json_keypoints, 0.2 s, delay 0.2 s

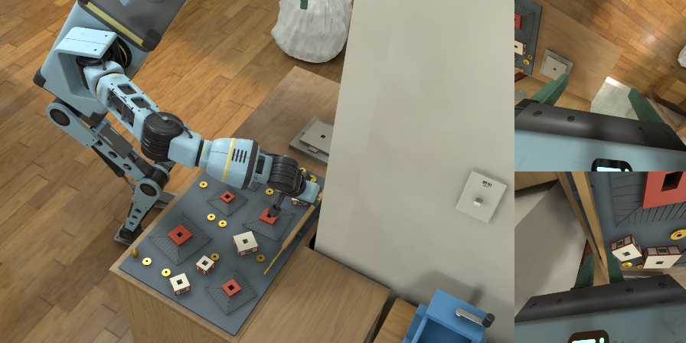R 717 -346 826, 31 40 -87, -94 26 -21, 23. L 567 162 1130, 0 0 -100, 0 100 0, 110. Base. Camera 854 -1401 2143, -17 64 -75, 96 29 2
{"right": {"points": [680.6, -394.0, 930.3, 737.3, -352.0, 831.0, 697.2, -340.9, 821.9]}, "left": {"points": [566.6, 162.2, 1250.0, 566.6, 227.2, 1130.0, 566.5, 97.2, 1130.1]}, "base": [0.0, 0.0, 0.000]}

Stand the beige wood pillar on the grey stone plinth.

{"right": {"points": [681.1, -394.2, 925.5, 738.1, -352.3, 826.2, 698.0, -341.4, 816.9]}, "left": {"points": [566.6, 162.2, 1250.1, 566.6, 227.1, 1130.1, 566.4, 97.1, 1130.1]}}
